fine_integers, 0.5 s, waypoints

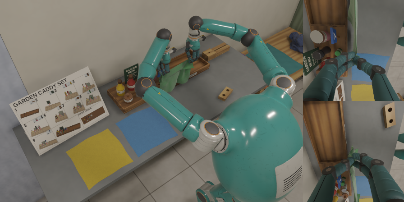R 556 -103 1034, 0 0 -100, -100 -1 0, 0, tips 0 -7 146, 12 5 146, -12 5 148. L 556 94 1038, 1 -1 -100, -100 1 -1, 0, tips 0 6 145, 12 -3 148, -12 -3 146. Base. Camera -344 795 2074, 55 -38 -74, -57 -82 0
55611,-10272,103388,-22291,22094,62,0,0,-651,14598,1151,471,14648,-1152,457,14817,55648,9374,103812,22141,-22273,181,0,0,625,14546,1152,-343,14755,-1151,-327,14608,0,0,0

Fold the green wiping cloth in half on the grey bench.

55612,-10296,103395,-22576,21794,-74,0,0,2563,12401,1152,-1887,13267,-1152,-2416,13145,55615,9400,103799,22320,-22093,179,0,0,-2460,12491,1152,2321,13176,-1151,1862,13315,22,0,0
